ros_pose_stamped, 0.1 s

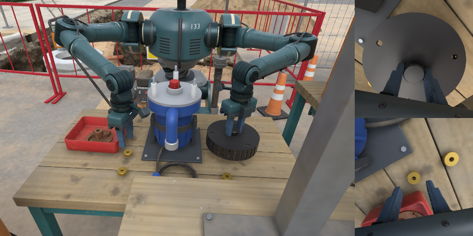R 512 -161 791, 0 -1 -100, 97 -25 0, 44. L 467 203 815, 0 -1 -100, -50 87 0, 35. Base. Camera 1110 24 1260, -85 -2 -53, -4 100 3
right_pose: {position: {x: 0.5123, y: -0.1611, z: 0.7905}, orientation: {x: 0.791, y: 0.612, z: -0.004, w: 0.002}}
right_gripper: {position: 0.0437}
left_pose: {position: {x: 0.4671, y: 0.2032, z: 0.8149}, orientation: {x: 0.260, y: -0.966, z: 0.003, w: 0.001}}
left_gripper: {position: 0.0347}
base: {forward: 0.0000, left: 0.0000, turn_left: 0.000}

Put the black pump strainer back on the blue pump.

right_pose: {position: {x: 0.5123, y: -0.1611, z: 0.7785}, orientation: {x: 0.791, y: 0.612, z: -0.003, w: 0.002}}
left_pose: {position: {x: 0.4671, y: 0.2032, z: 0.8159}, orientation: {x: 0.260, y: -0.966, z: 0.003, w: 0.001}}
left_gripper: {position: 0.0000}
base: {forward: -0.0001, left: 0.0000, turn_left: 0.000}
